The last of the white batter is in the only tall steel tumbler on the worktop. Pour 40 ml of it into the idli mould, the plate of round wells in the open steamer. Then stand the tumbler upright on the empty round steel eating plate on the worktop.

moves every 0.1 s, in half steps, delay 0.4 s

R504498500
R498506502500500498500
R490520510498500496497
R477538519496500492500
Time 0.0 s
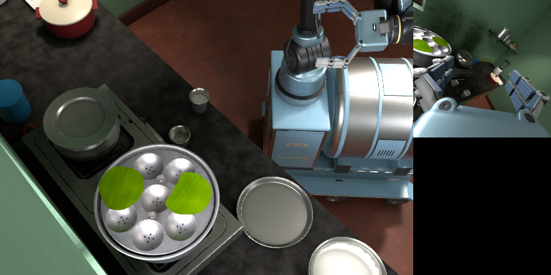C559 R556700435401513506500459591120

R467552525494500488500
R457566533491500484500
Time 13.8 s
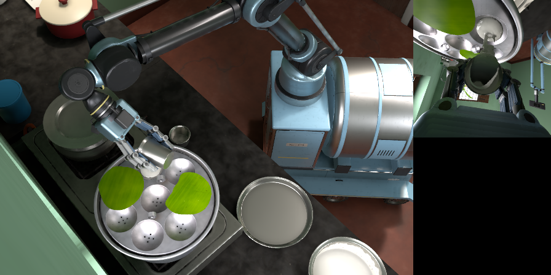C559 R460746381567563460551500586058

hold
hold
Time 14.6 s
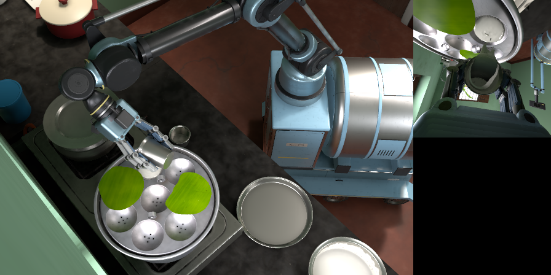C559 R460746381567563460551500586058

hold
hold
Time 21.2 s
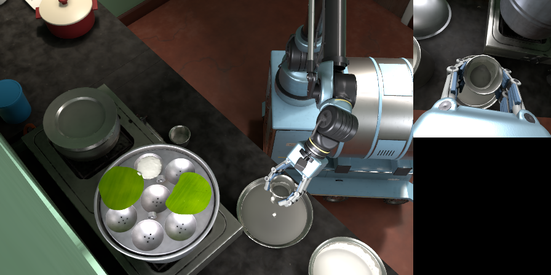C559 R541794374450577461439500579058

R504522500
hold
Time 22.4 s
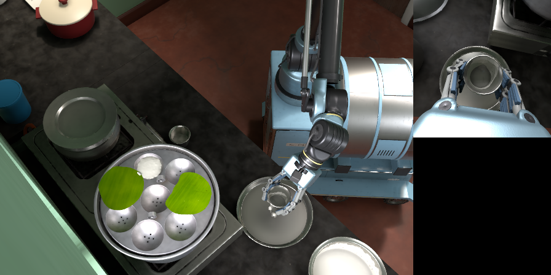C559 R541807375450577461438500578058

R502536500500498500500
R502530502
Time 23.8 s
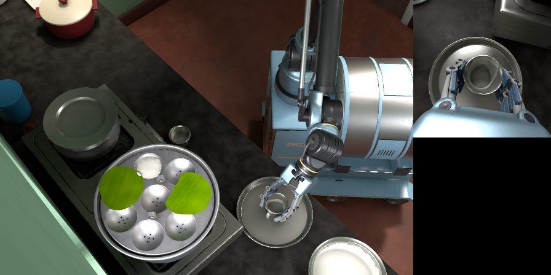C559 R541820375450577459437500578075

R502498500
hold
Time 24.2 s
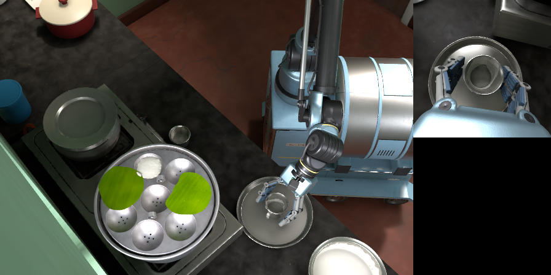C559 R541820374451577460437500578097

hold
hold
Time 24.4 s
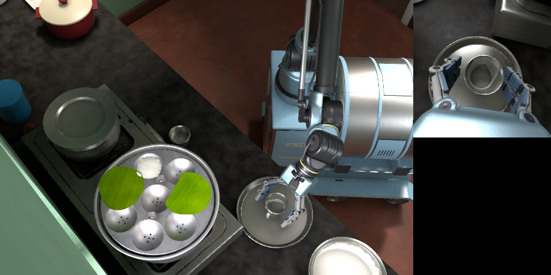C559 R541820374451577460437500578097

R506494502
R512482510
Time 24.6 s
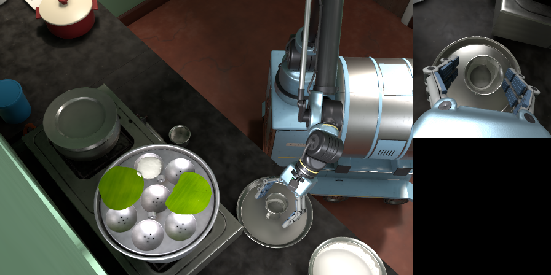C559 R541820374451577460437500578106

R523466517
R535448525
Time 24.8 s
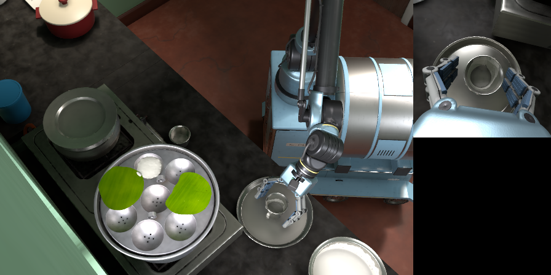C559 R541820374451577460437500578106

R541430529
R537414529
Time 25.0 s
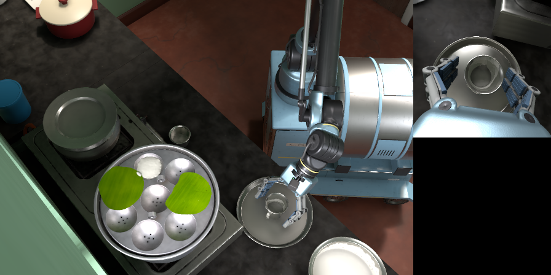C559 R541819375451577460437500578106

R531410523
R523416515
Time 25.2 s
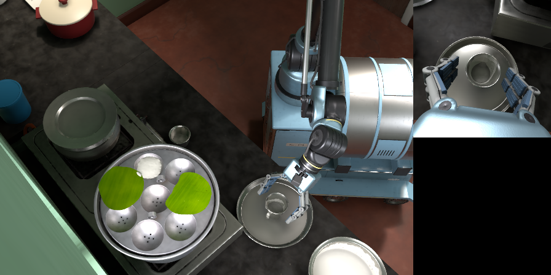C559 R545814377451577460437500578106

R514430510
R510444506
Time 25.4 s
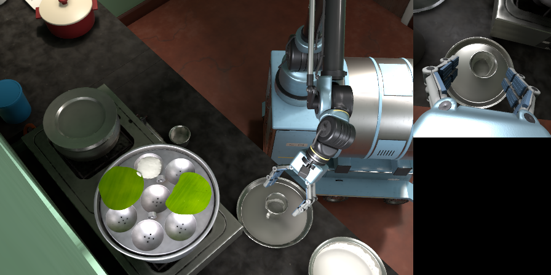C559 R548805381451577460437500578106

R508462504
R506480500
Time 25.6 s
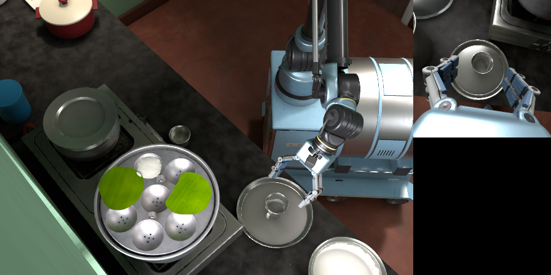C559 R551796383451577460437500578106

hold
hold
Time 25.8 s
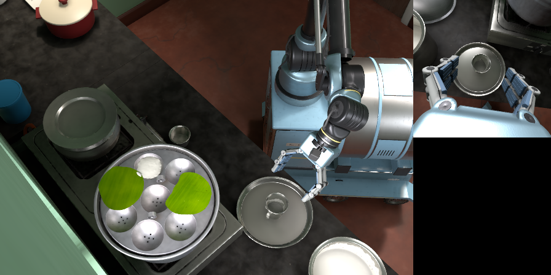C559 R551790383451578460437500578106

hold
hold
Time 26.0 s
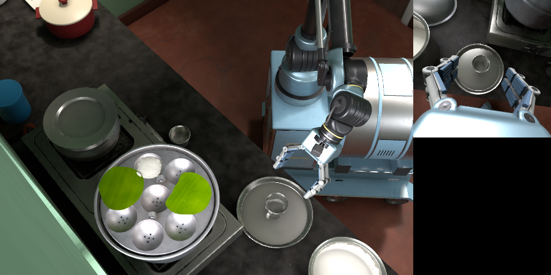C559 R552788383451577460437500578106

hold
hold
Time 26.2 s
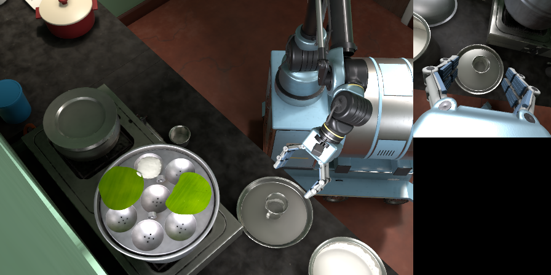C559 R552788383451577460437500578106

hold
hold
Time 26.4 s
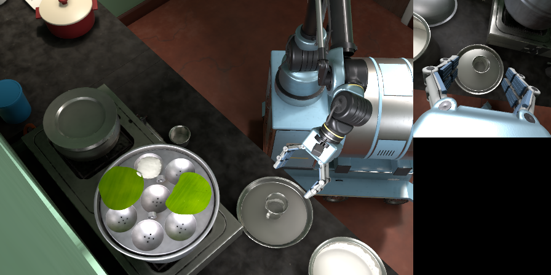C559 R552788383451577460437500578106

hold
hold
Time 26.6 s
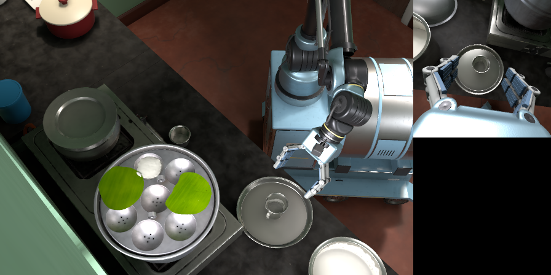C559 R552788383451577460437500578106

hold
hold
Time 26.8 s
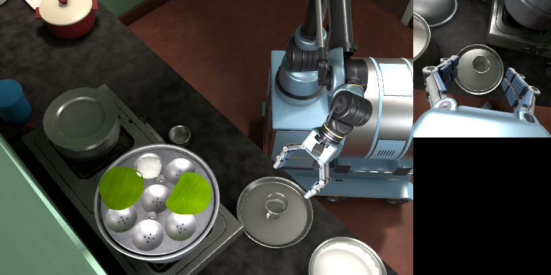C559 R552788383451577460437500578106

hold
hold
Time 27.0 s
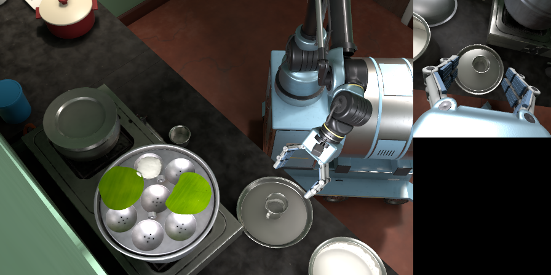C559 R552788383451577460437500578106

hold
hold
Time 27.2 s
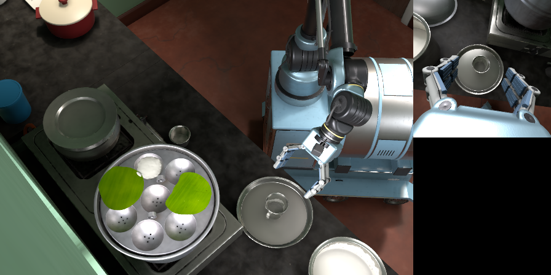C559 R552788383451577460437500578106

hold
hold
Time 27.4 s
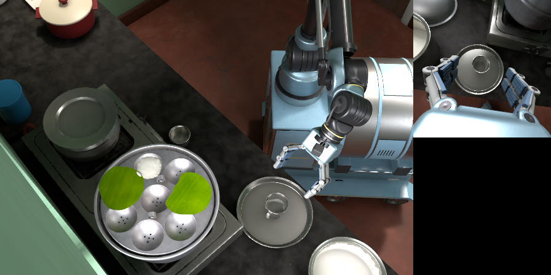C559 R552788383451577460437500578106

hold
hold
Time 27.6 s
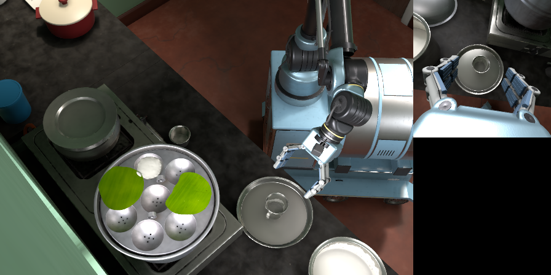C559 R552788383451577460437500578106

hold
hold
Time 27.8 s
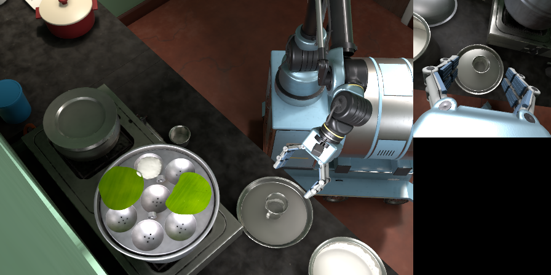C559 R552788383451577460437500578106

hold
hold
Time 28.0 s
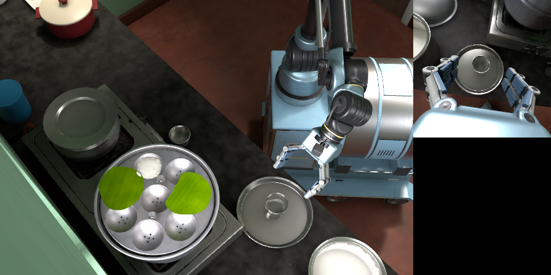C559 R552788383451577460437500578106

hold
hold
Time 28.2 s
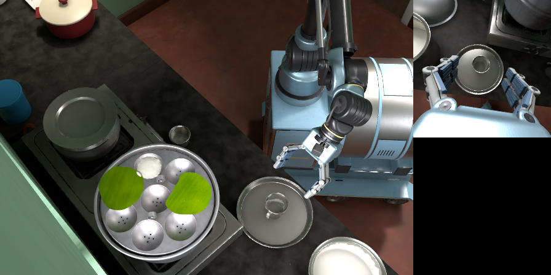C559 R552788383451577460437500578106

done
